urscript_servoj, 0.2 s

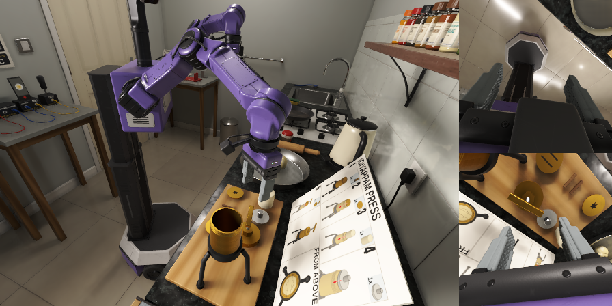R joints 133 7 -59 79 63 -86 -62, 441 -597 185, 0 0 -100, -38 93 0, 66. L joints 137 6 78 75 96 120 -154, 422 -47 356, 0 0 -100, 0 -100 0, 94. Torso joints 786. Camera 308 -1004 542, 12 84 -52, 99 -10 6
servoj([2.3210, 0.1283, -1.0372, 1.3761, 1.0923, -1.4933, -1.0898]) # right
rq_move(75) # right
servoj([2.3953, 0.1034, 1.3582, 1.3033, 1.6706, 2.0972, -2.6939]) # left
rq_move(0) # left
set_torso([0.786])

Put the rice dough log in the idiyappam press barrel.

servoj([2.2550, 0.0291, -0.9528, 1.4225, 1.1416, -1.4225, -1.0666]) # right
